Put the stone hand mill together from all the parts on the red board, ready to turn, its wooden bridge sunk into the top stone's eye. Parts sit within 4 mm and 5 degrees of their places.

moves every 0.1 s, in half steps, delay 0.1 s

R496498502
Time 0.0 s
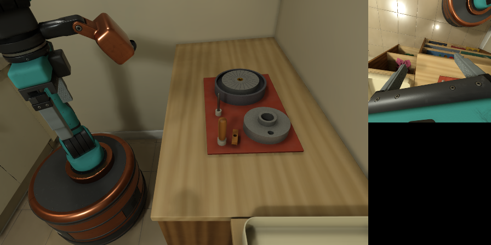C543 R437566330500600500463500593110

R506502511
R519510526
R543524548500502497500
R563536570501506496460
R581544586503510491460
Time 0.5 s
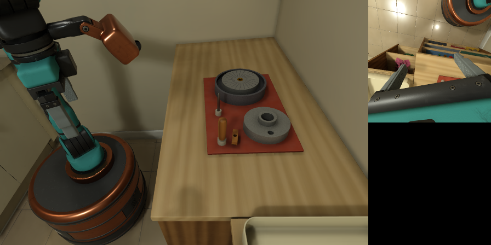C543 R439568333500600500463500593110

R590550597504516487460
R594552598505520483462
R594552601505522483500
R596552603506522481500
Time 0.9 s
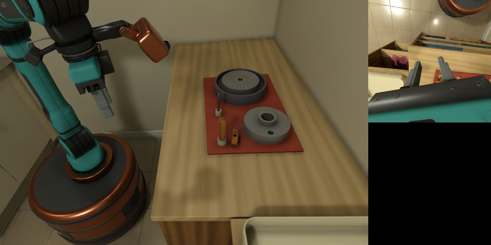C543 R453576347505600501470500595032

R597552601506522481500
R597552601505522480500
R597552601504522481500
R597552601502522480500
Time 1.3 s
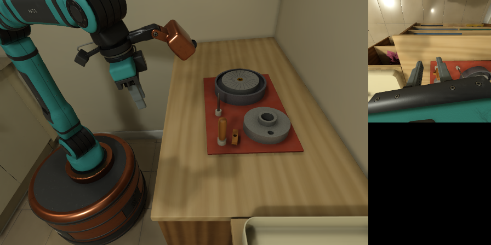C543 R468584362514599503481500598032

R597552601502522480500
R597552601502524480500
R599550600502524480500
R599550600501522479500
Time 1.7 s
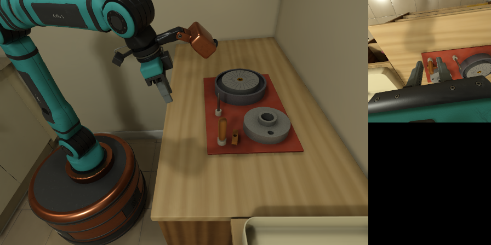C543 R483593377523597501493500600032

R599550600499522480500
R597552598499522480500
R598554597499522480500
R597558593499520483500
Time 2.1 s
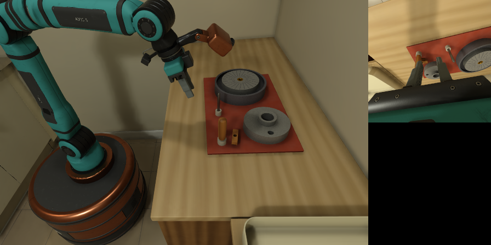C543 R498601392533595498505501600032

R594558587498516485500
R579556573500512489500
R561552554
R541538532
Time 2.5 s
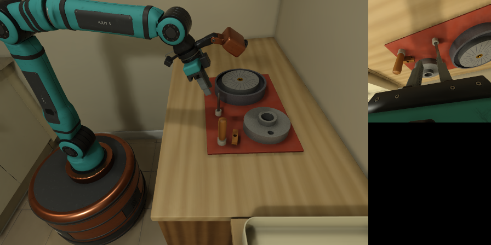C543 R513610406539592493515501599032

R522522518
hold
hold
hold
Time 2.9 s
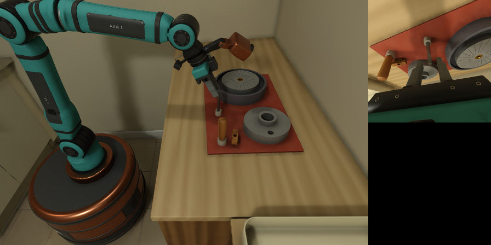C543 R518615410541591493517500599032

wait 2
R496496502
R496494502
hold
R496494502
hold
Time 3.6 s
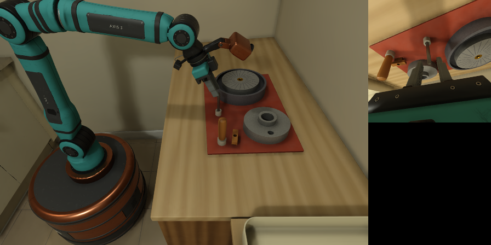C543 R518615410541591493516500599032

hold
R503510500
R508526497
R518544495
R522554494
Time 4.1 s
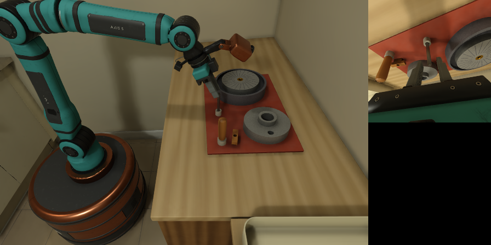C543 R519617410541591493516500599032

R521552495
R517542497
R510526498
hold
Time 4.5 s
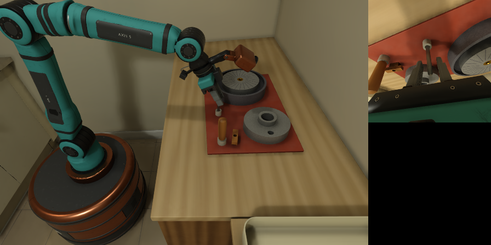C543 R523625409541591493516500599032

hold
R499498501499500499468
hold
hold
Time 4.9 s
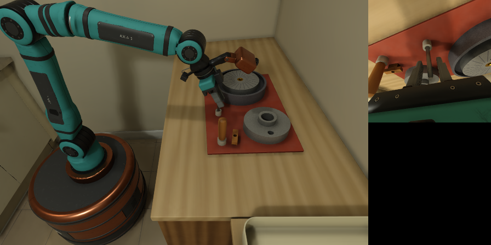C543 R523626409541591493516500599032

hold
hold
hold
hold
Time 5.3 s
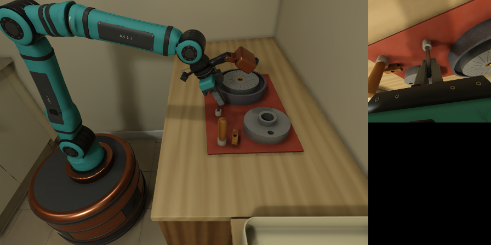C543 R523626409541591493516501599009

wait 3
R497472500
R499444504
R509408517500496500500
R523390537500492500500
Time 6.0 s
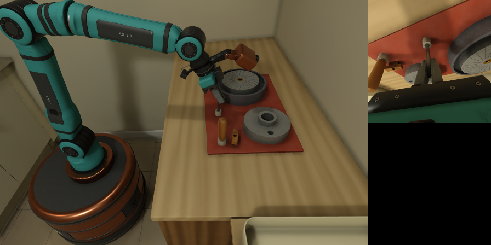C543 R523622409541591493516500599009

R545400569500486500500
R565424598500484500500
R579456617501482499500
R587480627501480499500
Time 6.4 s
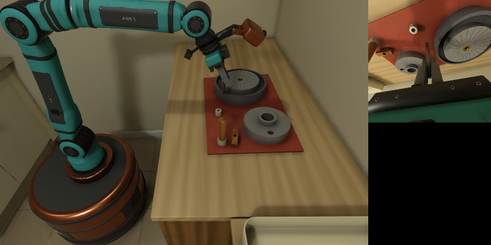C543 R530608419541591495510501600009

R587494630501480499500
R584504624501480499500
R570514604501486499500
R551520577501490499500
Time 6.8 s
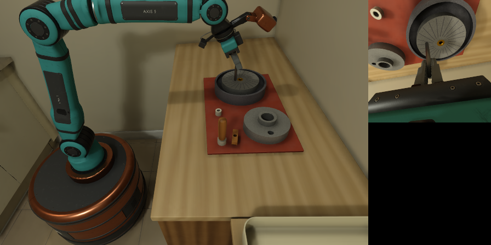C543 R544607438541591500499501600009

R529518546
hold
R502502510
R499498504
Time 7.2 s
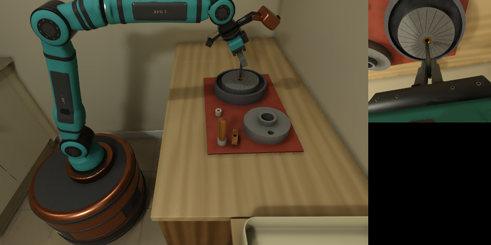C543 R549610446542591501496500600009

hold
hold
R499506501
R499516501
R499526501
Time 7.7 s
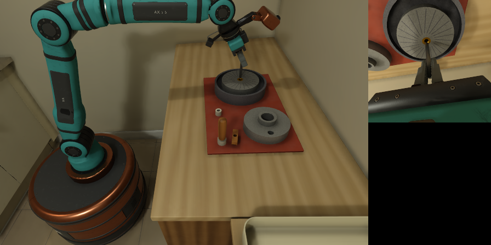C543 R549611446542591502496500600009

R499532501
R499534501
R497538500
R499550501
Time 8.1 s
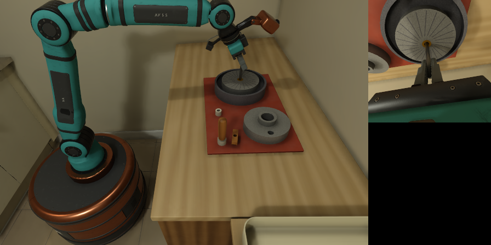C543 R549614446543590501496500600009

R501554501
R501548501
hold
hold
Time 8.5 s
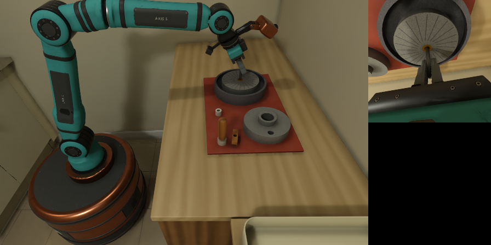C543 R549619446543590501496500600009

hold
R500510500
R499500501
R499496501
R497496500499500501500
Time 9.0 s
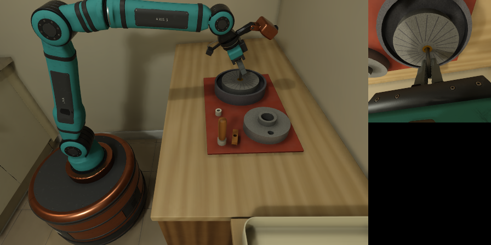C543 R550619446542591501496500600009

R497496500
hold
hold
R497496500500500500523
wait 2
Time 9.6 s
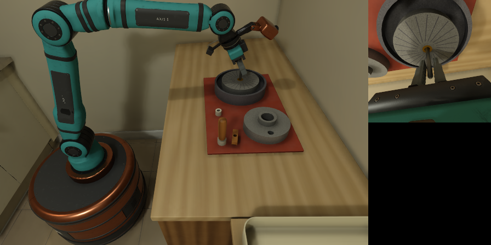C543 R550619446542591501496500600028

hold
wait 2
R489476500
R477452495500502500540
R464420480500502500540
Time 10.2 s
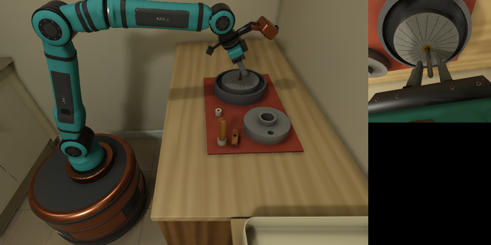C543 R549618446541591501496500600032

R457402458499504499540
R467414423499506499520
R480440392499508499500
R499478368501510499500
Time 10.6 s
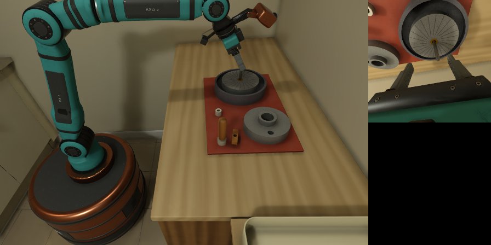C543 R544605439542591500499501600080

R516510359501510499500
R526532358501510499500
R530544362499510499500
R532550363499510499500
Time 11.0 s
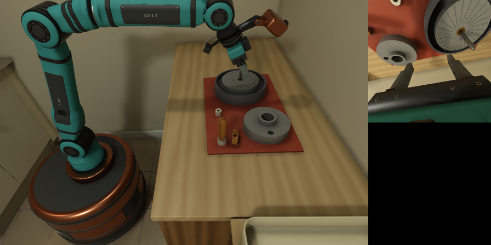C543 R546606417542591499504499600080

R535556366499510499500
R536562373499510499500
R538566385499508499500
R535562412
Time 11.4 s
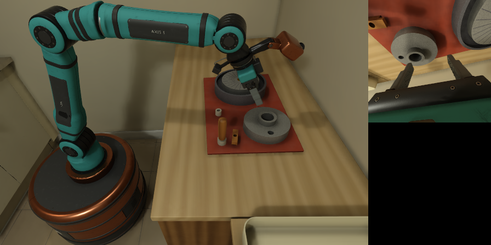C543 R552615397543590497509500600080

R529554439
R517536467
R508518486
hold
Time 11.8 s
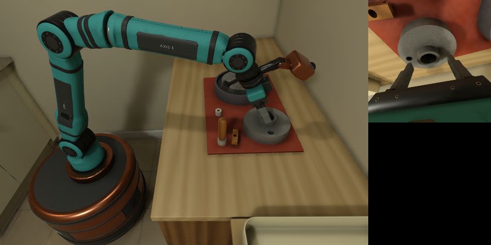C543 R557624387543590496510500599080

hold
hold
R506510500
R510522498500502500500
R514532499
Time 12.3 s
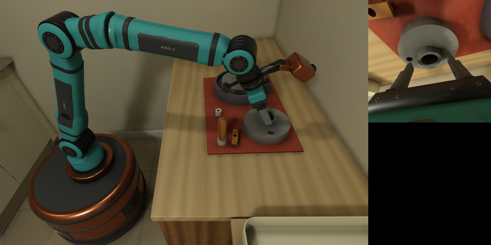C543 R557625387543590495510500599080

R514532499
R508522500
hold
R500502500
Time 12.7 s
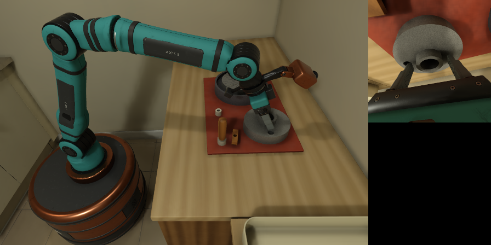C543 R560630386543590495511500599080

R499498501500500500460
R499496501500500500460
R499496501500500500460
R497496500500500500460
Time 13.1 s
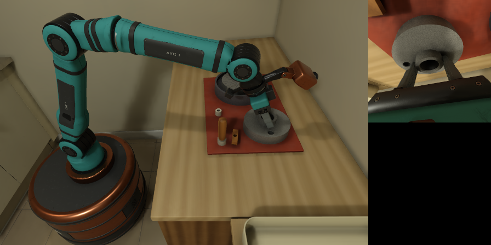C543 R560630386542590495511500599058

R497496500500500500490
R497496500500500500490
R497496500500500500490
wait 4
R499472501
R497444506
R494406521
R486370542
R480352569
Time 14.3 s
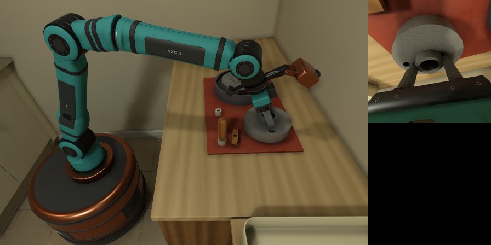C543 R560627387541591495511500599058

R476360590
R474378610
R472394624
R470410633
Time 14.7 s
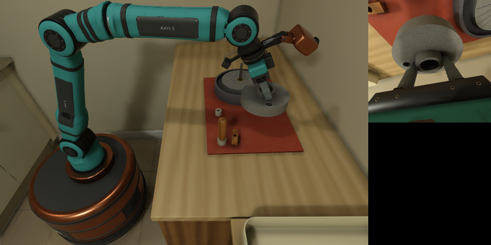C543 R557607399542591495511500599058

R470420638
R467426641
R467434644
R467446644
